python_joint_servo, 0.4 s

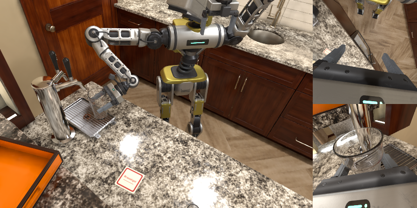R joints 14 98 -52 136 5 -101 -51, 308 -536 122, 37 -88 -31, -92 -39 0, 81. L joints 156 9 -104 76 -26 104 -112, 289 -2 466, 0 0 -100, 0 100 0, 110. Torso joints 473. Camera 1110 -411 881, -70 15 -69, 17 98 4
right.servo_j([0.240, 1.710, -0.909, 2.367, 0.087, -1.754, -0.898])
right.gripper.move(0.081)
left.servo_j([2.718, 0.156, -1.813, 1.335, -0.462, 1.820, -1.962])
left.gripper.move(0.110)
torso.move(0.473)

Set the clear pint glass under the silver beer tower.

right.servo_j([0.241, 1.718, -0.911, 2.362, 0.097, -1.755, -0.892])
right.gripper.move(0.071)
left.servo_j([2.719, 0.158, -1.813, 1.337, -0.462, 1.820, -1.961])
